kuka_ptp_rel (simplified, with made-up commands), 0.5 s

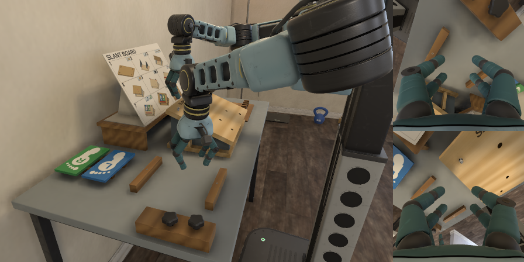R joints 76 0 -73 75 -108 102 15, 466 63 244, -1 0 -100, -58 -82 0, 44, tips 19 -30 131, 19 30 131, -19 30 131, -19 -30 131. L joints 74 101 -97 139 -105 64 81, 311 324 154, 12 -11 -99, 75 66 2, 44, tips 19 30 131, 19 -30 131, -19 -30 131, -19 29 131. Torso joints 738. Base. Camera 71 847 499, 36 -83 -42, -92 -40 0

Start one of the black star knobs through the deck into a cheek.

R: PTP_REL {A1 -0.03, A2 -0.28, A3 -0.17, A4 -0.52, A5 -0.03, A6 -0.04, A7 -0.13}
R: GRIP(44.1)
L: PTP_REL {A1 0.60, A2 7.22, A3 -6.38, A4 -5.76, A5 -1.08, A6 -0.16, A7 23.72}
SET_torso({t1 1.0})
